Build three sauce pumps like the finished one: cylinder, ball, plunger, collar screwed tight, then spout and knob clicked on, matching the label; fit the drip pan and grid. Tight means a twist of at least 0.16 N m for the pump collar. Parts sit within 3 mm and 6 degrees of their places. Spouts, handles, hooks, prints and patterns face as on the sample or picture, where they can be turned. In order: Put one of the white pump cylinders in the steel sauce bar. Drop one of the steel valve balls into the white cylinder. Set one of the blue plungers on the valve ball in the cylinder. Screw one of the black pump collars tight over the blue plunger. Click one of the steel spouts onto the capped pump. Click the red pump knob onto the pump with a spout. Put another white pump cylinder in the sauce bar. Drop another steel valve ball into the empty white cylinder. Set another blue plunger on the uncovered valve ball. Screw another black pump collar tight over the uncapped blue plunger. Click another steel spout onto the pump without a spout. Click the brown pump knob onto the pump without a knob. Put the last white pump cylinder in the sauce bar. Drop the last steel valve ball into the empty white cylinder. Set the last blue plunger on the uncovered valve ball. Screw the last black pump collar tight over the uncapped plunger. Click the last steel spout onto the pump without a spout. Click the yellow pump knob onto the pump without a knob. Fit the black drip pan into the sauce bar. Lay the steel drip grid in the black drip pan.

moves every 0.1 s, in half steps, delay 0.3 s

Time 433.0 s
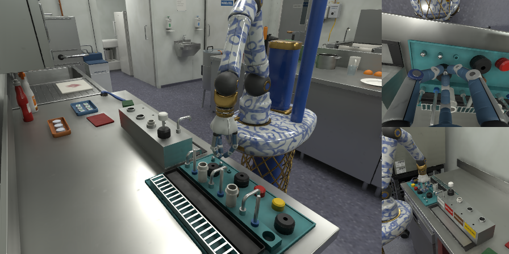C525 R523610433500600499520499402009t500488646i510506646m489507646e552491487

R424442550502500501500
R426442550
R426440550
R424440550
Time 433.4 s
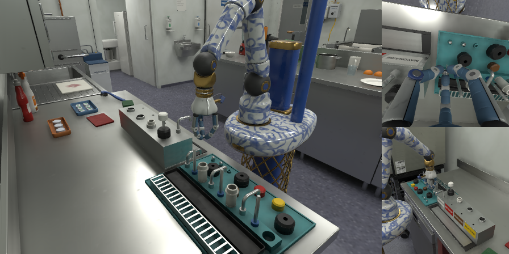C525 R507597444500600499520499402009t500488646i510506646m489507646e554489494

R424442550
R424444550
R424446550
R422450551
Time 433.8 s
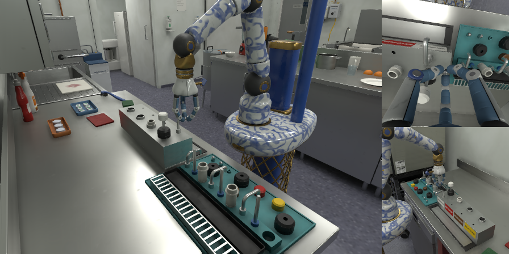C525 R490584455500600499520499402009t500488646i510506646m489507646e553489497

R419464554
R418484556
R427520549e442522511
R440556539
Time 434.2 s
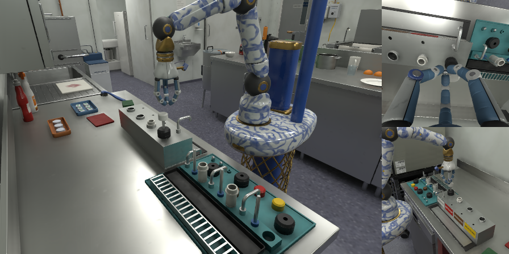C525 R473574466500600500520500402009t500488646i510506646m489507646e546491498

R460582525
R480592513t500508496m510493494
R492578503
R498554499
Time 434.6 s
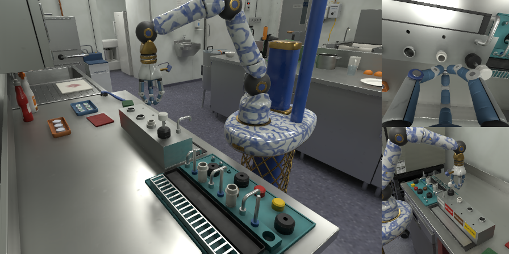C525 R460584474500600500520500402009t500488646i510506646m489507646e534496500

R503526499
R502508501
R500500500
hold
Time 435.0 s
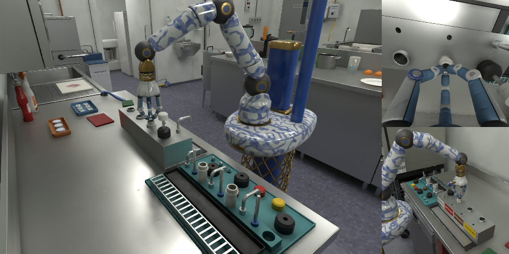C525 R459596475500600500520500402009t500488646i510506646m489507646e529498499

hold
Rt500504498i495496497m505497497
Rt500499500i499500500m501500500
Ri501501500m499500500
Rt500499500i501501500m499501500
Rt500498500i502501500m498501500
